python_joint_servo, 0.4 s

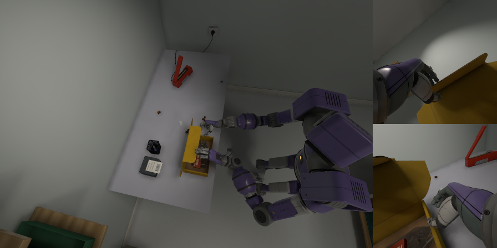R joints 32 17 -16 94 5 -40 80, 594 -150 847, 50 59 -63, 76 -64 0, 36, tips 15 21 124, 24 72 125, 6 73 125, -10 40 66. L joints 49 25 -61 97 -76 -59 102, 587 54 995, 95 0 -31, -31 -1 -95, 28, tips 15 -24 124, 23 -68 125, 6 -66 124, -10 -40 66. Torso joints 467. Base. Camera 518 355 1972, 17 -43 -89, -97 -21 -8
right.servo_j([0.551, 0.301, -0.276, 1.637, 0.089, -0.703, 1.404])
right.gripper.move(0.036)
right.move_thumb(0.015, 0.021, 0.124)
right.move_index(0.024, 0.072, 0.125)
right.move_middle(0.006, 0.073, 0.125)
right.move_ring(-0.010, 0.040, 0.066)
left.servo_j([0.856, 0.433, -1.065, 1.698, -1.332, -1.038, 1.781])
left.gripper.move(0.028)
left.move_thumb(0.015, -0.024, 0.124)
left.move_index(0.023, -0.068, 0.125)
left.move_middle(0.006, -0.066, 0.124)
left.move_ring(-0.010, -0.040, 0.066)
torso.move(0.467)
base.move(0.000, 0.000, 0.000)

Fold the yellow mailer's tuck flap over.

right.servo_j([0.548, 0.294, -0.281, 1.617, 0.072, -0.693, 1.400])
right.gripper.move(0.042)
right.move_thumb(0.002, 0.015, 0.123)
right.move_index(0.024, 0.073, 0.125)
left.servo_j([0.865, 0.639, -0.929, 2.025, -0.763, -0.996, 1.541])
left.gripper.move(0.030)
left.move_index(0.023, -0.069, 0.125)
left.move_middle(0.006, -0.068, 0.125)
left.move_ring(-0.010, -0.040, 0.065)
